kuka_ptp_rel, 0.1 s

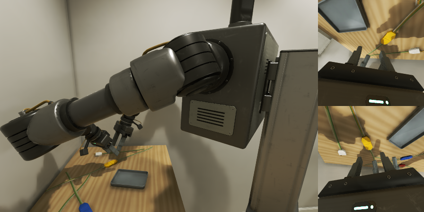R joints 90 -7 -125 76 -29 3 98, 539 123 103, 10 44 -89, -98 18 -2, 52. L joints 58 38 -67 88 -71 4 48, 510 166 99, -8 -57 -82, 99 7 -14, 52. Torso joints 817. Base. Camera -96 552 500, 62 -75 -24, -77 -64 2

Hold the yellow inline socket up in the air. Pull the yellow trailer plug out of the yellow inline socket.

R: PTP_REL {A1 -1.93, A2 -0.06, A3 1.23, A4 -2.83, A5 -1.17, A6 1.38, A7 -3.57}
L: PTP_REL {A1 1.65, A2 -1.79, A3 -2.06, A4 -3.66, A5 0.09, A6 -0.90, A7 -5.33}
